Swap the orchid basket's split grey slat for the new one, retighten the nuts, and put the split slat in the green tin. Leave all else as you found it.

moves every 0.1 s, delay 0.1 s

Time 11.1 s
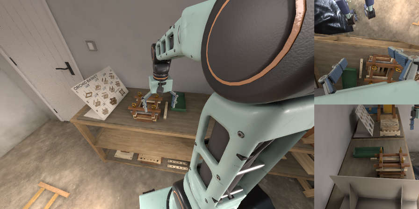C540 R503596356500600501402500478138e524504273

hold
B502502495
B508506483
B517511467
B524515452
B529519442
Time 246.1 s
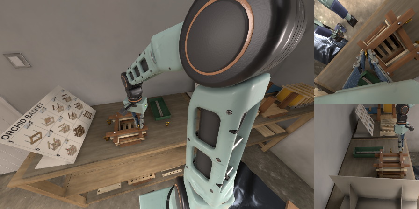C540 R474617346500600501403499526017e522506284

hold
hold
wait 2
R500491500
R500482500
R498478501500495500500
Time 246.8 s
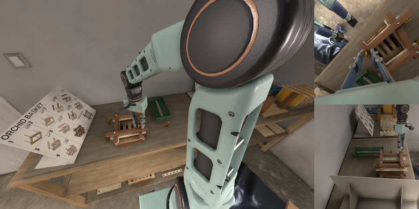C540 R474615345499600501404499527030e522506283

R494481504500488500500
R481485510500476500500
R468490516499465499500
R457496523500459499500e492515546
R450500526500457500500
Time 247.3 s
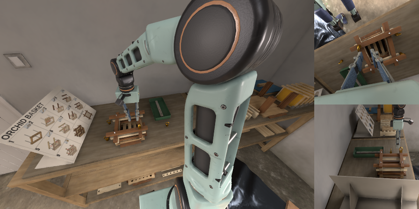C540 R464606351500600500401500484030e520507287

R448503526500458501500
R447507526500459501500
R448510526501460500500
R448513526501460500500
R448517525501459501500
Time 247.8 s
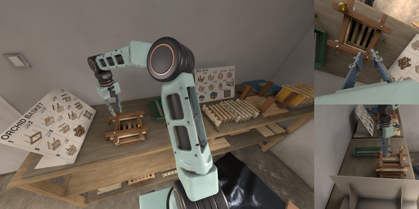C540 R435609365501600500443500418030e509522315

R450522525501459501500
R455529523501459501500
R462535518501462501500
R477540511501472501500
R489540505501483501500
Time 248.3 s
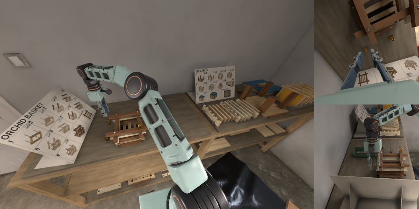C540 R411624376500600499514499401030e487548330

R497531502501493501500
R499520501501498501500
R500509500
hold
hold
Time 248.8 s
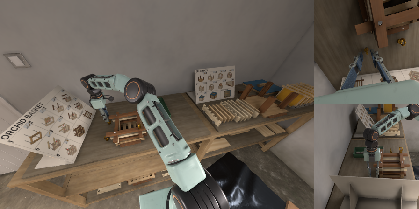C540 R410636377500600500524500403030e485555332

R500500500
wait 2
R500509500e502505504
R500518500
R501521500
R500516500
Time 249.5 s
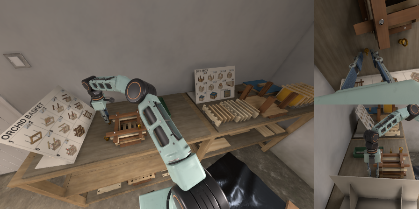C540 R410640377500600500524500403030e485557334

R500509500
hold
hold
R500499500500500500470
hold
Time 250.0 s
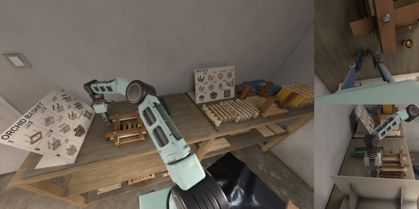C540 R410644377500600500524500403030e485558334

hold
hold
hold
hold
hold
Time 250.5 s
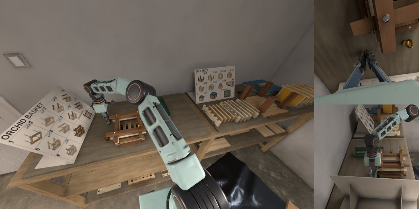C540 R410644377500600500524500403005e485558334

hold
R500491500
R500480500500499500500
R502467500500492500500
R503459499500483500500
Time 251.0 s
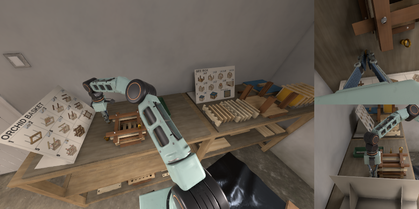C540 R410640377500600500524500403005e485557334

R508453498500472500500
R513453496500461499500
R518461495499455499500
R519470494499453499500e522487502
R520477494499452500500
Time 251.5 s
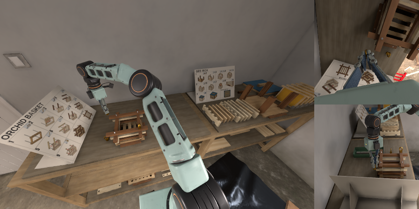C540 R415617376500600501575501434005e492546331

R520483494499452500500
R520489494499452500500
R520494494500452500500
R518500494500453500500e523499506
R515506495500455499500
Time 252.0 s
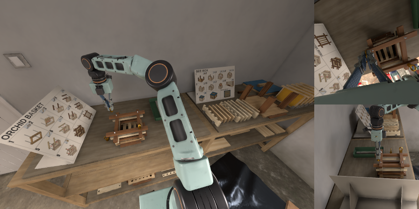C540 R427608372499600501598500519005e506540332

R510509497499466499500
R505509498499478500500
R502506499500489500500
hold
hold
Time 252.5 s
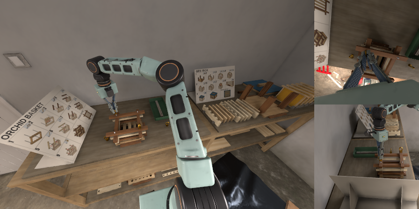C540 R432612371500600501573500568005e512542335

hold
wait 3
R501502501
R501504501
R501505500
R500505500
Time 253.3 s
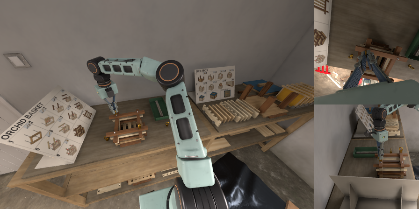C540 R432613371500600501573500568005e512542335

R500505500
R500504500
R500503500
hold
hold
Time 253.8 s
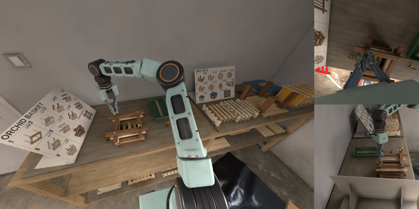C540 R432615371500600501573500568005e513542336

R500501500500524500500
R500502500500548500500
R500502501500556500500e495491493
R500502501500557500500
R500502501500557500500
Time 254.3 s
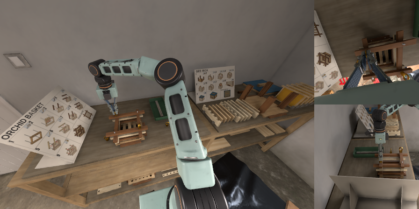C540 R432615371500600501598500518005e511539333

R501502501500557499500
R501502501500557499500
R501502501500557500500e494493491
R501502501500557500500
R502502501500557499500
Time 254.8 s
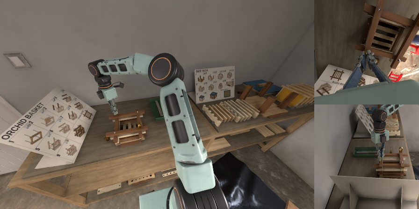C540 R431615371499600501561501421005e507534328

R502502500500558499500
R502502500500557500500
R502502500500556500500e494494492
R502502500500556499500
R502502500500556499500
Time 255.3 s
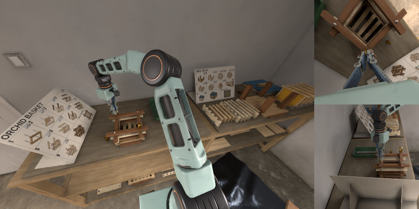C540 R431615371499600501458500409005e503530322

R501502500500557500500
R501502499500557499500
R501502499500556499500
R501502499501556500500e494496493
R501502499500556499500
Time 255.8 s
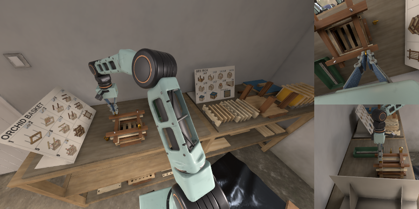C540 R432615371499600500400499494005e498527317

R501502499500557499500
R501502499501557500500
R501502500501557500500
R500502500500557499500
R500502500500557499500
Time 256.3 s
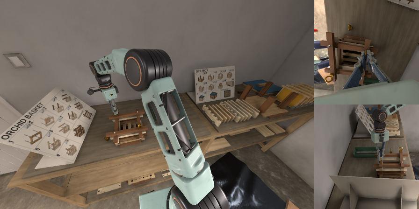C540 R432615371499600501448499585005e494526312

R500502500501553500536
R500502500501532499500
R500502501500511499500
hold
hold
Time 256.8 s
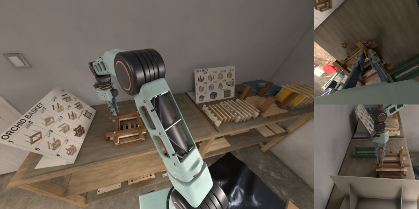C540 R432616371500600500518500598023e490526309

R500500499
R500500499500496500500
R500500500500476500500
R500500500500454500500e510501509
R500501500500444500500
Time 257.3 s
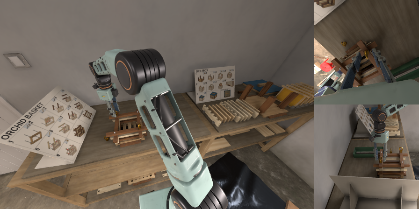C540 R432616371500600501502499600042e491525309

R500500500499443500500
R499500500499442500500
R500500501500442500500
R501500500500442500500
R500500499499442500500
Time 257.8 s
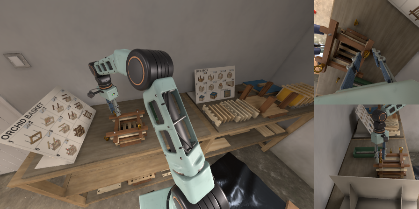C540 R432616371500600501412500548042e496526314

R499500500499442500500
R500500500500442500500
R500500500500443500500e510505511
R500500500500442500500
R500500501499442500500
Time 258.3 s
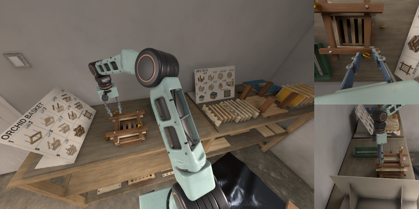C540 R432616371500600501418500443042e501528319

R500499499499443500500
R500500499500443500500
R500501500500442500500e509508512
R499500500500442500500
R500500500500442500500
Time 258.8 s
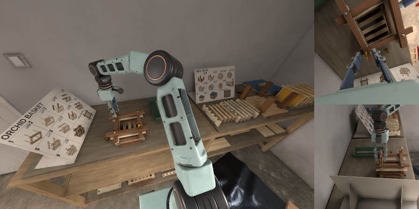C540 R432616371500600500515501401042e506532325

R500500500500442500500
R500500500500442500500
R500500500500443500500e507512512
R500500500500443500500
R500500500500443500500
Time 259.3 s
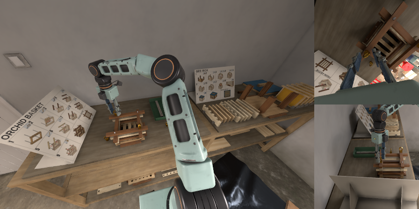C540 R432615371500600501595500469042e510537331

R500500500500442500500
R500501500500442500500
R499500500500446500460e505513511
R500500499500468500460
R500500500500489500460
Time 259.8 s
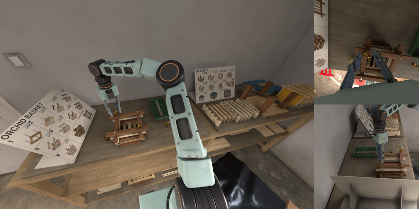C540 R432615371500600501572500570040e513543336

hold
hold
hold
R500500500
hold
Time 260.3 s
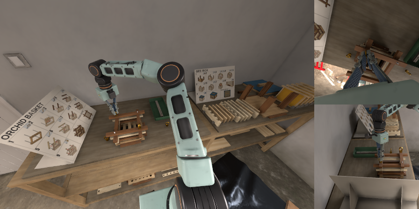C540 R432616371500600501565500576005e513544337

hold
hold
R500500500500524500500
R500500500500549500500
R500500500500557500500
R500500500500558499500e494490491
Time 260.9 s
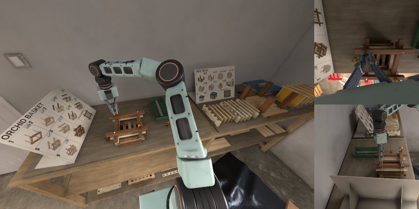C540 R432616371499600500593500538005e512541335

R500500500500558499500
R501500500500557500500
R501500500500558500500
R501500500500558499500
R501500500500558499500e492493491
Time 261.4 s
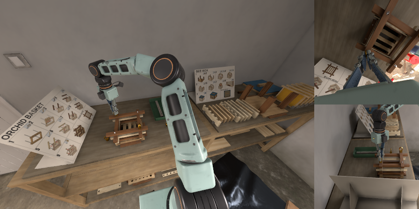C540 R432616371500600501575501434005e509535329

R501500500500558500500
R501500500500558500500
R501501500500557499500
R501500500500558500500
R501500500500558500500
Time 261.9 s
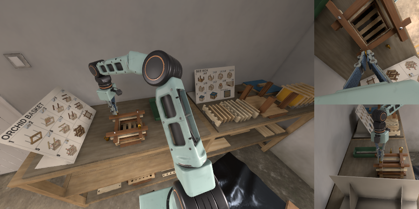C540 R432616371499600500475500403005e504531324

R501500500500558499500e493496492
R501501500500558499500
R501501500500558500500
R501501500500558499500
R501501500500559499500
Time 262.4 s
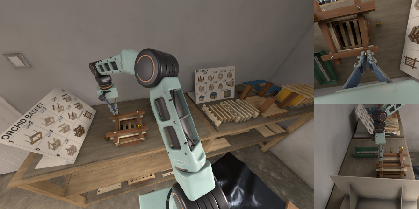C540 R432616371499600500402499479005e500528318

R501501500500558499500
R501501500501557500500
R501501500501559500500e493498492
R501501500500559499500
R501501500500557499500
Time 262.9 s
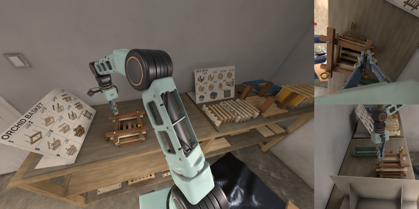C540 R432616371499600500438499579005e495526313

R501501500501557499500
R501501500501554499536
R500500500501533499500
R500500500500511499500
R499500500500502500500
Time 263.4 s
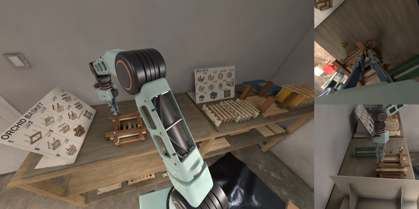C540 R432616371500600501517499598020e491525309

hold
hold
R500500500500495500500
R500500500500475500500
R500500500500453500500
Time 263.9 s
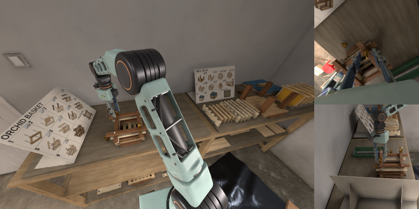C540 R432616371500600501511499599042e491525309

R500500500500444500500e510501510
R500500500499443500500
R500500500499442500500
R499500500500441500500
R500500500500443500500
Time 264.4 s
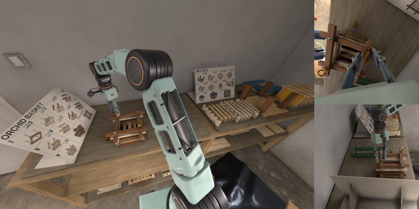C540 R432616371500600500418500557042e495526314

R500500500500442500500
R500500500499443500500
R500500500499443500500e510505512
R500500500500442500500
R500500500500443500500
